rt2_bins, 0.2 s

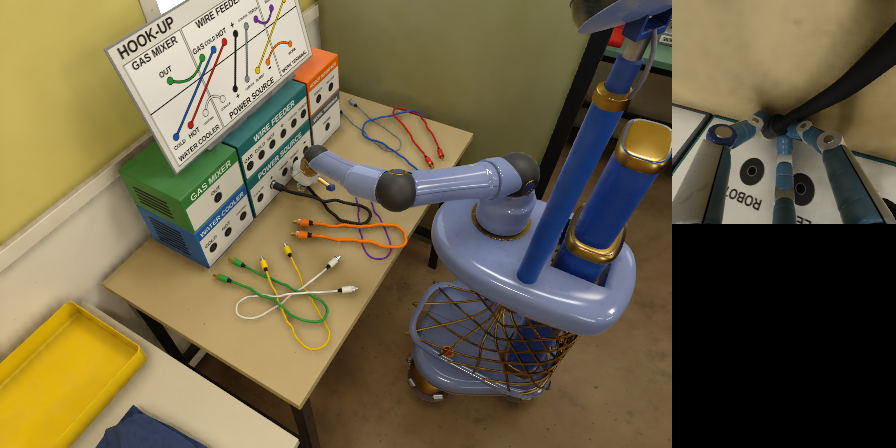R 685 85 819, 51 -29 -81, 48 88 -1, 14, tips 0 -27 151, 6 7 147, -7 5 146. Base. Camera -34 956 1911, 36 -53 -76, -85 -52 -4

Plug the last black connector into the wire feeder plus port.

0 128 128 144 128 128 128 254 128 132 124 116 131 121 135 130 124 128 128 128
